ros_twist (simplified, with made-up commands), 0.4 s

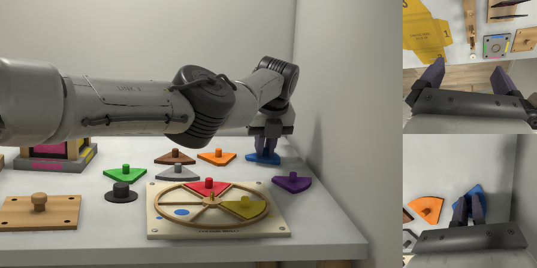R 458 -835 28, 33 -7 -94, -21 -98 0, 12. L 443 -68 288, 0 -2 -100, -52 -85 1, 94. Camera -666 -247 420, 89 -35 -28, -36 -93 3

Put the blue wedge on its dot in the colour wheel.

right_twist: {linear: {x: -0.038, y: 0.033, z: 0.110}, angular: {x: 0.00, y: 0.00, z: -0.76}}
right_gripper: {position: 0.000}
left_twist: {linear: {x: 0.000, y: 0.000, z: 0.000}, angular: {x: 0.00, y: 0.00, z: 0.00}}
left_gripper: {position: 0.094}
